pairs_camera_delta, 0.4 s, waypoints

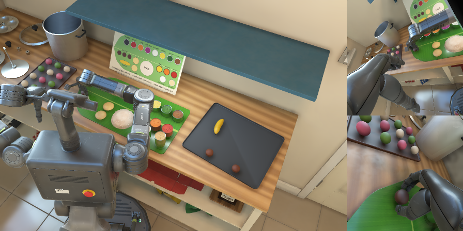R -486 -131 1684, -3 59 81, -53 -70 49, 41, tips 15 18 124, 23 74 125, 7 75 125, -10 41 60, -22 40 54. L -518 -31 1235, -3 60 80, -5 80 -60, 96, tips 15 12 123, 21 -106 124, 4 -106 125, -13 -107 122, -28 -104 102. Base. Camera 1307, 3 -60 -80

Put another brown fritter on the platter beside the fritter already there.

R: position x=+1 y=+1 z=-3 grip=+7 thumb thumb_x=+0 thumb_y=-3 thumb_z=+0 index index_x=+0 index_y=+4 index_z=+0 middle middle_x=+0 middle_y=+4 middle_z=+0 ring ring_x=+0 ring_y=-1 ring_z=+5 little little_x=+0 little_y=+0 little_z=+4 | L: position x=+0 y=+0 z=+0 rotation rx=+0.1 ry=+0.0 rz=+0.0 | base forward=+0 left=+0 turn_left=+0.0
